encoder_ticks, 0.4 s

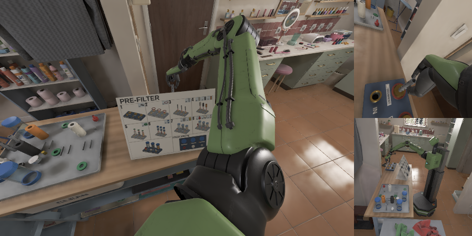R joints -48 124 65 35 113, 553 -532 140, 1 1 -100, 97 23 1, 15, tips 14 26 124, 15 69 125, 6 43 71, -10 40 66. Torso joints 634. Base. Head -49 48. Camera 102 -59 567, 44 -50 -75, -75 -66 0
1507,3455,2792,2444,3339,15,14,26,124,15,69,125,6,43,71,-10,40,66,634,0,0,2048,1494,2599

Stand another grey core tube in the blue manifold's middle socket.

1527,3462,2760,2520,3313,15,14,26,124,14,68,125,6,43,73,-10,40,66,630,0,0,2048,1494,2599
